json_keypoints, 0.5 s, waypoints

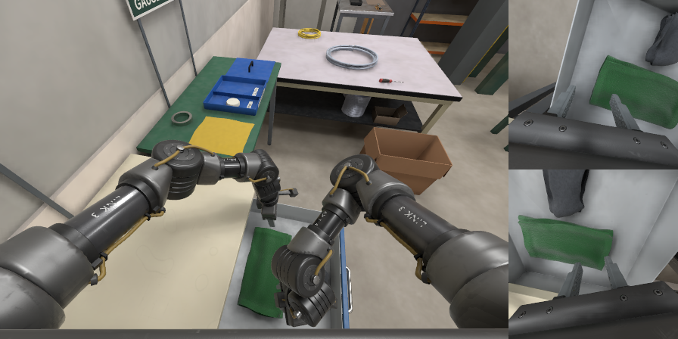R 233 -82 844, 16 18 -97, -98 -13 -18, 41. L 507 -71 823, 1 -17 -98, -99 11 -3, 64. Base. Head 0 50. Camera 127 1 1548, 64 0 -77, 0 -100 0
{"right": {"points": [214.0, -102.7, 960.9, 262.6, -77.6, 849.8, 202.9, -85.5, 838.8]}, "left": {"points": [505.0, -50.5, 941.2, 465.0, -66.5, 821.6, 548.3, -76.1, 824.5]}, "base": [0.0, 0.0, 0.000], "head": [-0.001, 0.872]}

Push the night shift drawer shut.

{"right": {"points": [231.1, -186.6, 986.2, 273.5, -136.0, 882.2, 224.7, -156.7, 866.9]}, "left": {"points": [503.2, -38.6, 992.3, 460.0, -53.2, 872.9, 547.9, -53.9, 873.5]}}
